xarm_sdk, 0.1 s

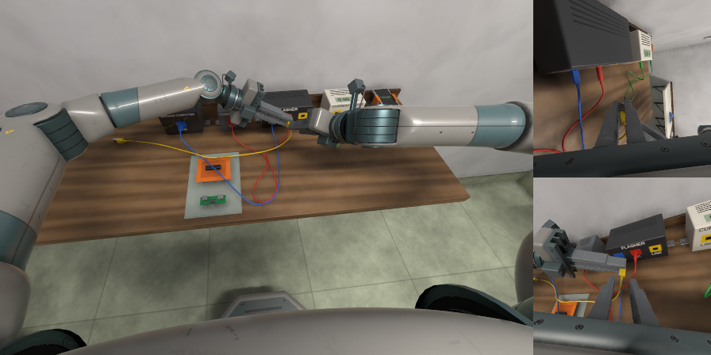R 603 -148 121, 70 37 -61, 1 -86 -50, 28. L 664 -126 99, 1 -87 -50, 1 -50 87, 11. Base. Camera 128 -8 564, 57 -6 -82, -10 -100 0
right.set_servo_cartesian([602.8, -148.1, 121.5, -140.5, -37.6, -25.8])
right.set_gripper_position(187)
left.set_servo_cartesian([664.3, -125.7, 98.8, 120.1, -0.1, 0.8])
left.set_gripper_position(71)
base.move(0.0, 0.0, 0.0)

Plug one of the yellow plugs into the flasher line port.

right.set_servo_cartesian([610.9, -144.1, 114.9, -140.6, -37.6, -25.8])
left.set_servo_cartesian([664.2, -125.9, 98.7, 120.1, -0.1, 0.8])
left.set_gripper_position(0)
base.move(-0.1, 0.0, 0.0)
